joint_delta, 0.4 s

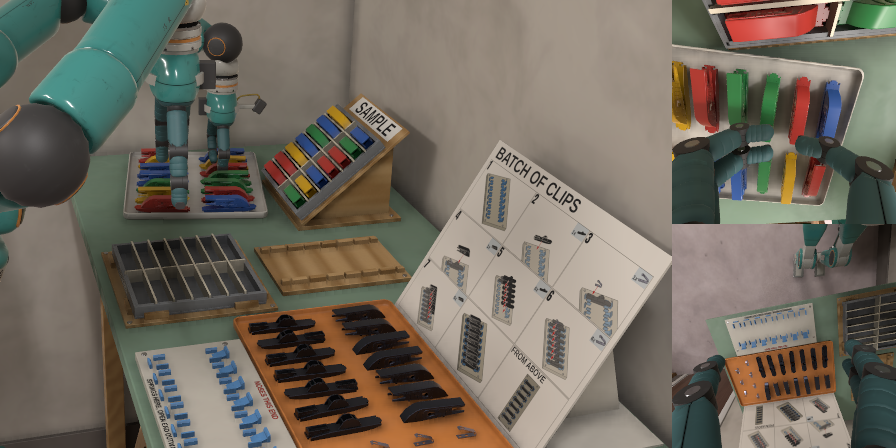R joints 130 88 -62 114 124 -112 -26, 382 -255 1113, 0 0 -100, 0 100 0, 126, tips 0 -75 146, 12 74 147, -12 74 147. L joints 112 93 -94 95 -77 77 -65, 506 417 867, -1 -1 -100, 0 -100 1, 20, tips 0 20 130, 12 -18 130, -12 -18 130. Torso joints 389. Base. Camera 313 -1398 1545, 21 89 -40, 98 -20 5

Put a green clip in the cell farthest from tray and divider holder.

Ri500500500 L481482502441502498376501t500500500i500500500m500500500 B500500500
